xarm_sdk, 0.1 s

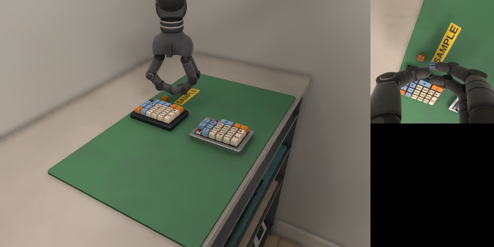R 899 -102 48, 0 0 -100, -62 -78 0, 4, tips 0 -16 159, 15 15 161, -15 7 158. Base. Camera 194 257 458, 73 -41 -55, -49 -87 -1
arm.set_servo_cartesian([898.8, -101.8, 48.3, -179.9, 0.2, -38.6])
arm.set_gripper_position(25)
arm.move_thumb(0.0, -16.1, 158.6)
arm.move_index(15.2, 14.5, 161.1)
arm.move_middle(-15.2, 7.2, 158.0)
base.move(0.0, 0.0, 0.0)

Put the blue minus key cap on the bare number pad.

arm.set_servo_cartesian([898.6, -101.6, 58.3, -180.1, 0.4, -38.6])
arm.set_gripper_position(0)
arm.move_thumb(0.0, -11.4, 155.9)
arm.move_index(15.2, 7.8, 157.9)
arm.move_middle(-15.2, 7.0, 157.8)
